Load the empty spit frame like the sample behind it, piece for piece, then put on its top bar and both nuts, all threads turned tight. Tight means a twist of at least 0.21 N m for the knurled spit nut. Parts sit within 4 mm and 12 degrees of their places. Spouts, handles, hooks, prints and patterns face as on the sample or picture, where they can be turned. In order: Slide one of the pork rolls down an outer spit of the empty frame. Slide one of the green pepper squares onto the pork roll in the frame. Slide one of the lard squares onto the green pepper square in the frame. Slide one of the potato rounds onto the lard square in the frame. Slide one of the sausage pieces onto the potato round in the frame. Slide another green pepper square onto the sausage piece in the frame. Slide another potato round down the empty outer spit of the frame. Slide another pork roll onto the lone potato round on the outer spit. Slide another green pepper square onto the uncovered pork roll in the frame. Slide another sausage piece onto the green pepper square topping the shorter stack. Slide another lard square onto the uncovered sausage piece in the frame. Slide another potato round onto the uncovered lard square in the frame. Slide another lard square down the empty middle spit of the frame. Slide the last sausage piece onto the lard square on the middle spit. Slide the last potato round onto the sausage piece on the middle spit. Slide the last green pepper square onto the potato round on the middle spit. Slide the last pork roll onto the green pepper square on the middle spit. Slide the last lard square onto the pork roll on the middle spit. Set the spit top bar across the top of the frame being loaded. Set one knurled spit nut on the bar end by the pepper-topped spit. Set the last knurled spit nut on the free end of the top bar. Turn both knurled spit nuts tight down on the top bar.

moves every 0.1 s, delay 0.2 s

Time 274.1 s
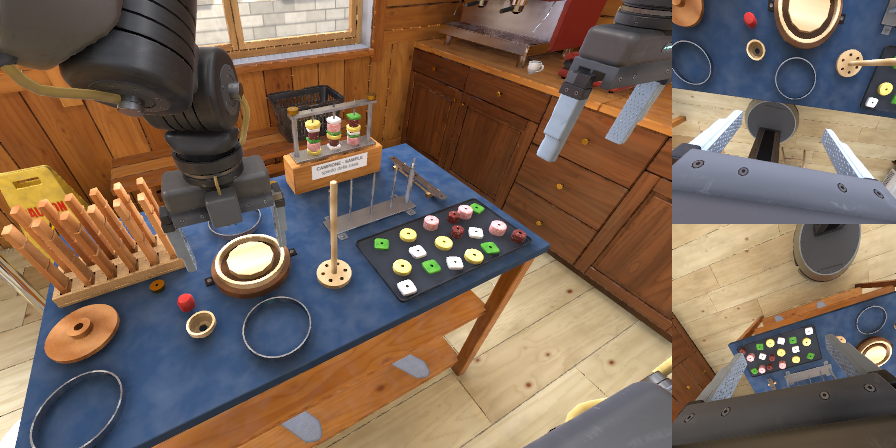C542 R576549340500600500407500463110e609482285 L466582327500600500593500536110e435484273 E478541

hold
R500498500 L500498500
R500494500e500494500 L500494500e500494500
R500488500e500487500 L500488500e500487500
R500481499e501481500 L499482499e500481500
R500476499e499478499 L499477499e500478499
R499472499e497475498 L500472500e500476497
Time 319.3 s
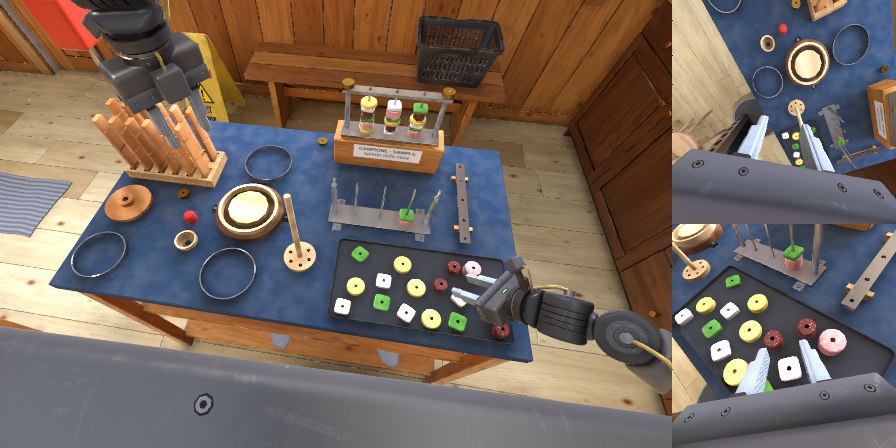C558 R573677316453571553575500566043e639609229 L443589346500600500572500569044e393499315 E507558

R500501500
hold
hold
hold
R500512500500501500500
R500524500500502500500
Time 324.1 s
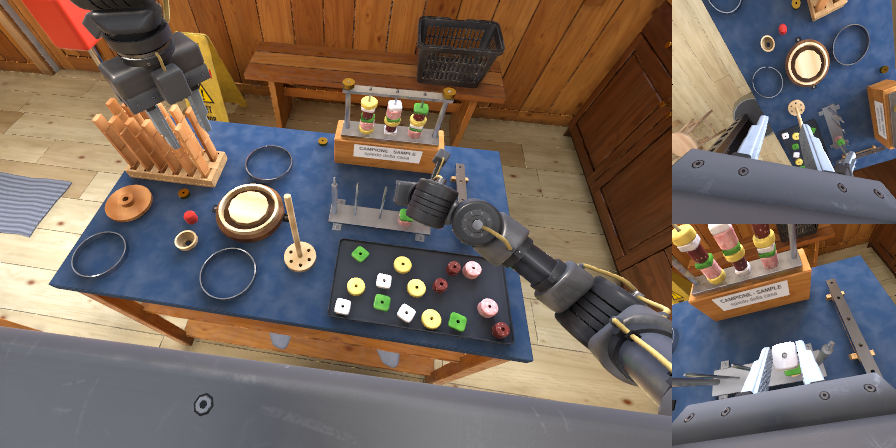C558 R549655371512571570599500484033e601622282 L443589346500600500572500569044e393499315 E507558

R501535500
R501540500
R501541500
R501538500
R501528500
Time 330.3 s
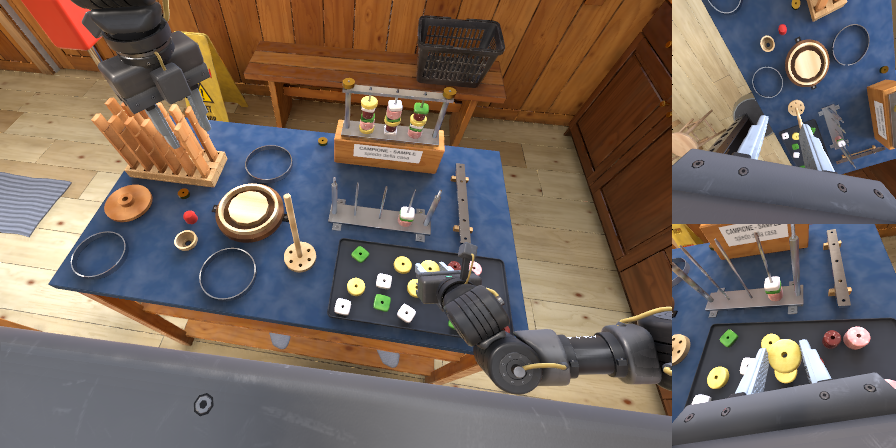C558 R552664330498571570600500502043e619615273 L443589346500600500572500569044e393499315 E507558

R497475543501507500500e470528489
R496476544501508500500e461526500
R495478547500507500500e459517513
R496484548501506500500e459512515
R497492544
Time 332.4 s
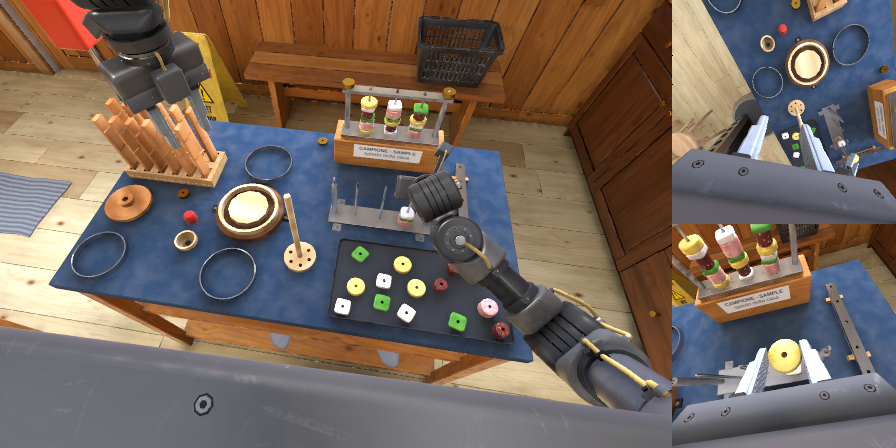C558 R549652371511571570599500484043e590631275 L443589346500600500572500569044e393499315 E507558

R500513500499500500508
R500509500499500500500
hold
R500497500
R500485499
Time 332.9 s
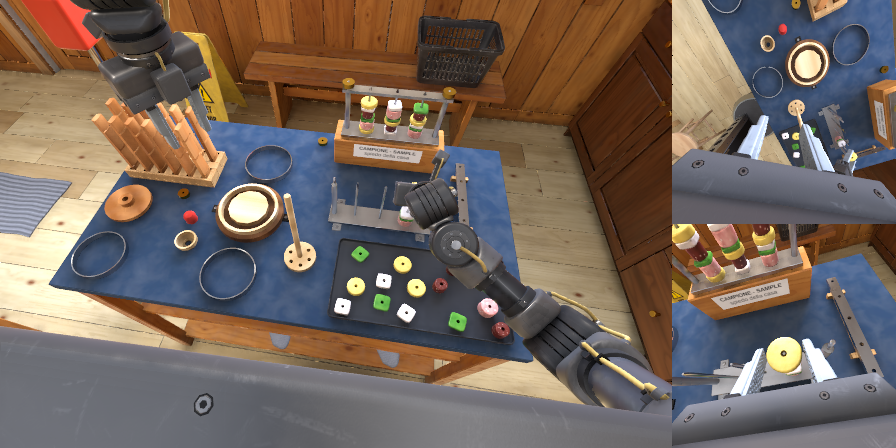C558 R549656371511571570599500484051e590631274 L443589346500600500572500569044e393499314 E507558

R500474499
R500479500
R500492501
hold
R500500500500500500462
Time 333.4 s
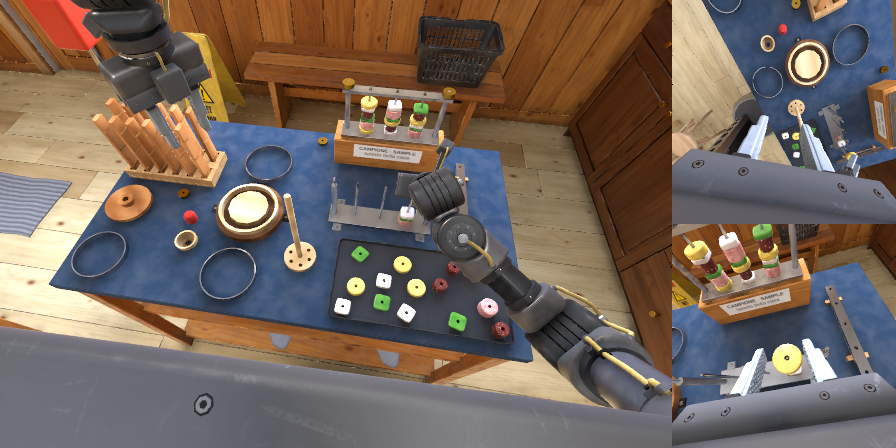C558 R549649371511571570599500484051e591630276 L443589346500600500572500569044e393499315 E507558

hold
hold
hold
hold
hold
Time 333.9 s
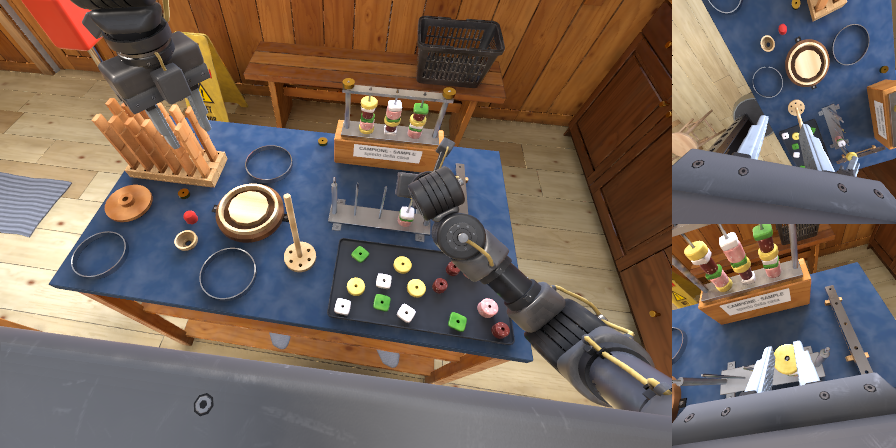C558 R549649371511571570599500484014e591630276 L443589346500600500572500569044e393499315 E507558

R500501500
R500508500
R500517499
R500529499e496507491
R500541499e493509488
R501550499e491510487
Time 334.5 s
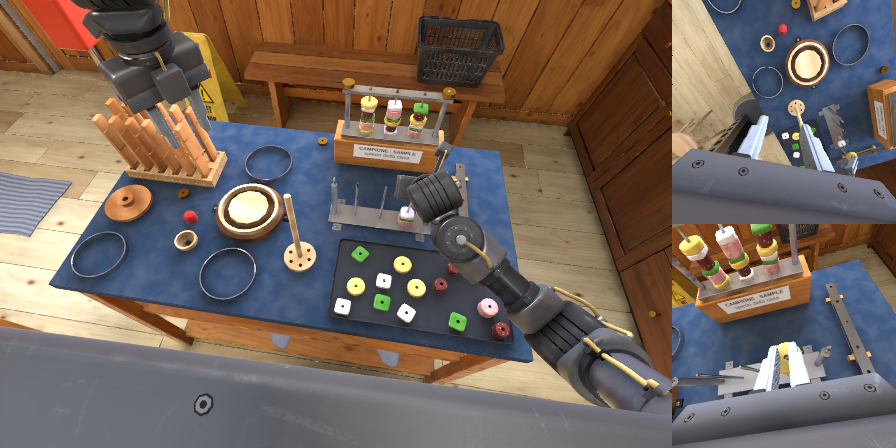C558 R549652372511570570599501484013e590631275 L443589346500600500572500569044e393499315 E507558

R501550500e491509488
R501541500
R501529499
R501517499
hold
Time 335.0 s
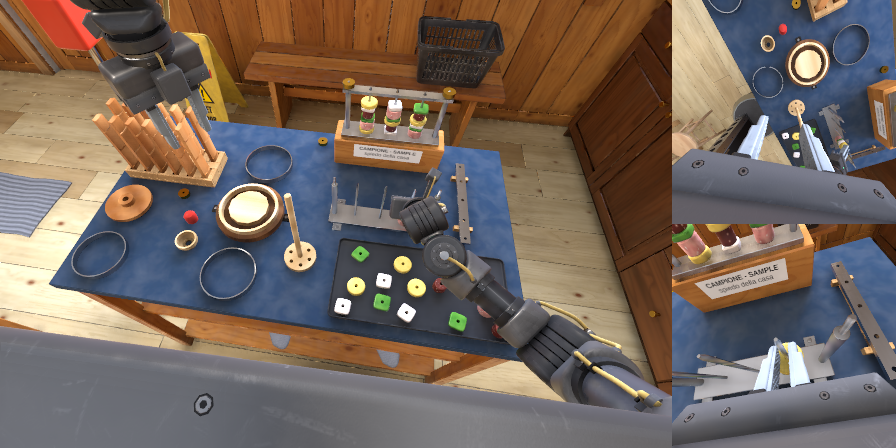C558 R548671372511570571599500484013e587634270 L443589346500600500572500569044e393499315 E507558

hold
hold
hold
R502503500
R502497497
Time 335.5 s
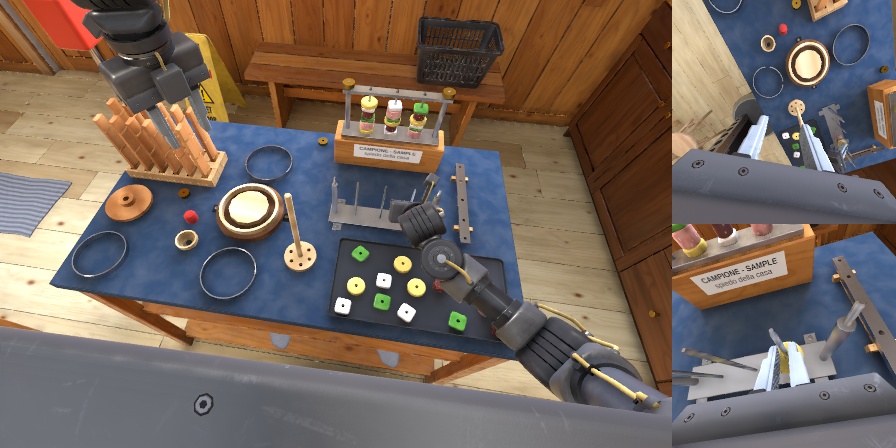C558 R548672372511569571599501484013e587634271 L443589346500600500572500569044e394499315 E507558

R500492490
R498488480
R499487464500499500500
R502489452500498500527e534492490
R512500448500496500500e538493480
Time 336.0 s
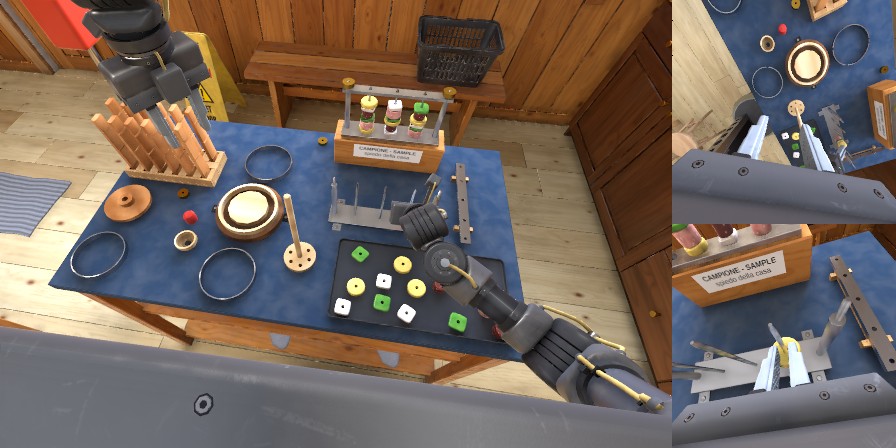C558 R548669365511571570599500484013e593633268 L443589346500600500572500569044e393499314 E507558

R520511449499494500500
R525516451499493500500
R525517452500493500500
R523516455500494500500
R520514460500494500500
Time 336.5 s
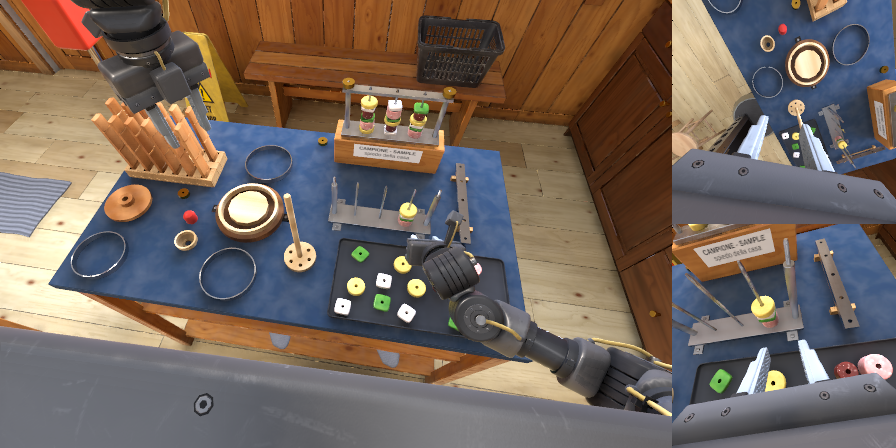C558 R556671339505571570600500493040e613629251 L443589346500600500572500569044e393499315 E507558

R515510470
R509505482500497500500
R504503492
hold
hold
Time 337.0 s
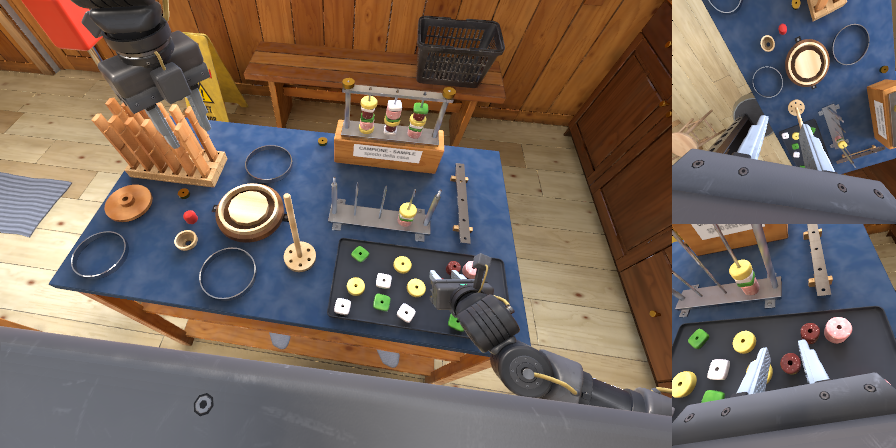C558 R564677323499571571600500502040e623625240 L443589346500600500572500569044e393499315 E507558

hold
R500512499
R501522499
R500524499
R499519499
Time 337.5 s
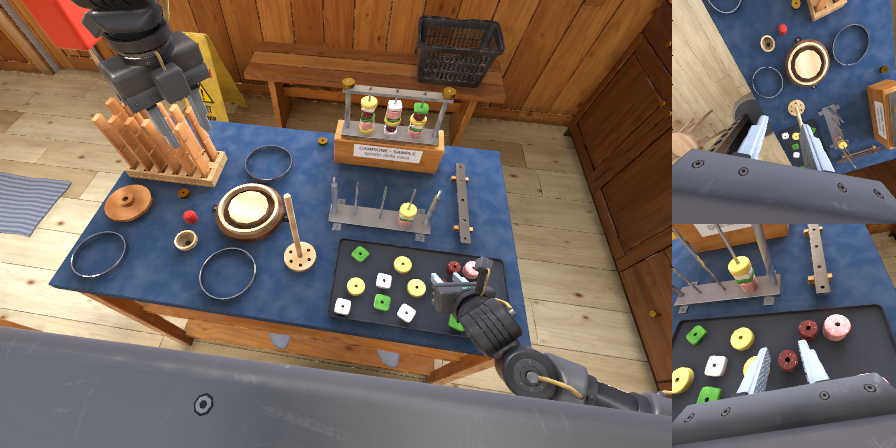C558 R564680323499571571600500502040e623625240 L443589346500600500572500569044e393499315 E507558

R499511499
hold
hold
R501500500500500500487
hold
